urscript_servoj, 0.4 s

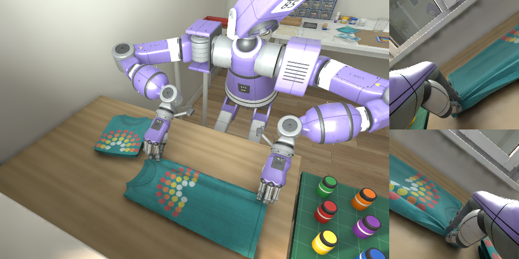R joints 121 61 -102 136 -157 73 -91, 514 -168 808, 27 1 -96, 96 0 27, 0, tips 16 36 125, 22 52 126, 2 50 126, -12 47 122. L joints -45 114 59 137 16 -65 96, 511 204 808, 32 0 -95, -95 0 -32, 0, tips 15 -37 125, 21 -51 126, 3 -51 125, -13 -47 122. Torso joints 278. Base. Camera 912 176 1404, -66 -33 -67, -44 90 -1
servoj([2.1032, 1.0650, -1.7820, 2.3670, -2.7431, 1.2682, -1.5825]) # right
rq_move(254) # right
set_thumb([0.016, 0.036, 0.125]) # right
set_index([0.022, 0.052, 0.126]) # right
set_middle([0.002, 0.050, 0.126]) # right
set_ring([-0.012, 0.047, 0.122]) # right
servoj([-0.7865, 1.9816, 1.0314, 2.3951, 0.2832, -1.1431, 1.6699]) # left
rq_move(255) # left
set_thumb([0.015, -0.037, 0.125]) # left
set_index([0.021, -0.051, 0.126]) # left
set_middle([0.003, -0.051, 0.125]) # left
set_ring([-0.013, -0.047, 0.122]) # left
set_torso([0.278])
set_base([0.000, 0.000, 0.0000])

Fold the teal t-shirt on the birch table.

servoj([2.1044, 1.0652, -1.7812, 2.3647, -2.7334, 1.2654, -1.5860]) # right
rq_move(255) # right
set_thumb([0.019, 0.073, 0.107]) # right
set_index([0.019, 0.030, 0.116]) # right
set_middle([0.005, 0.040, 0.120]) # right
set_ring([-0.012, 0.048, 0.122]) # right
servoj([-0.7834, 1.9816, 1.0293, 2.3934, 0.2946, -1.1402, 1.6632]) # left
set_thumb([0.019, -0.073, 0.107]) # left
set_index([0.019, -0.029, 0.116]) # left
set_middle([0.005, -0.041, 0.120]) # left
set_ring([-0.013, -0.048, 0.122]) # left
set_base([0.000, 0.000, -0.0001])
